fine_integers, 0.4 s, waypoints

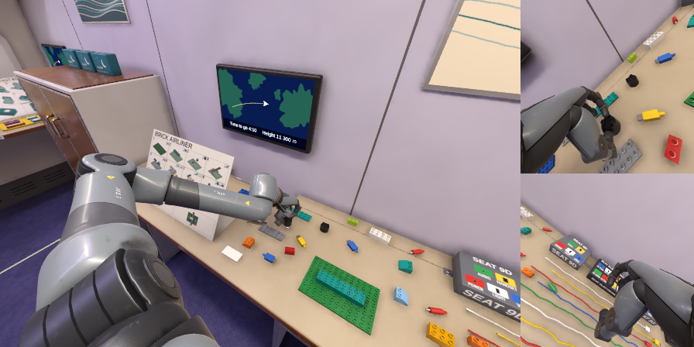R 593 -377 982, 0 0 -100, 98 17 0, 26, tips 17 17 107, 27 75 108, 6 44 75, -13 41 67. L 543 362 833, 0 0 -100, -100 -2 0, 14, tips 16 -25 108, 26 -66 109, 6 -45 64, -13 -42 57. Base. Head 45 35. Camera 112 62 1393, 58 58 -57, 71 -71 0
59288,-37656,98199,20186,24059,-50,2597,1694,1722,10742,2659,7524,10844,560,4413,7468,-1313,4051,6660,54304,36216,83274,22409,-21958,-11,1374,1582,-2495,10818,2567,-6571,10888,560,-4468,6350,-1349,-4213,5667,0,0,0,7848,6109

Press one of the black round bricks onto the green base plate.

59320,-37555,98229,20239,23980,-89,2647,1642,1660,10752,2688,7574,10843,560,4393,7405,-1318,4061,6642,53916,28911,83124,15941,-26870,-195,14,1911,-4193,10022,2370,-4871,9994,560,-4476,6351,-1328,-4142,5733,4,0,-6,7845,6109
